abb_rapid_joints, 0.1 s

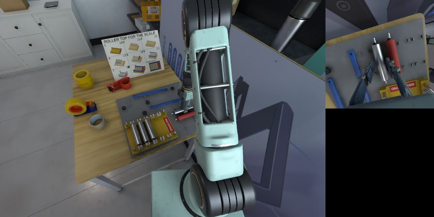R joints -7 45 -13 107 18 30 52, 506 -32 50, 0 -1 -100, -94 -33 0, 41. Torso joints 327. Camera -6 131 735, 59 -3 -80, -6 -100 0
MoveAbsJ [-7.0,44.7,-13.5,106.7,18.3,30.4,52.4], vmax, fine, tool0;
g_MoveTo 41.5;
Set_torso [327.2];

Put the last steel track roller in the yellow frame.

MoveAbsJ [-6.8,45.9,-13.0,106.7,18.7,29.3,52.1], vmax, fine, tool0;
g_MoveTo 34.5;
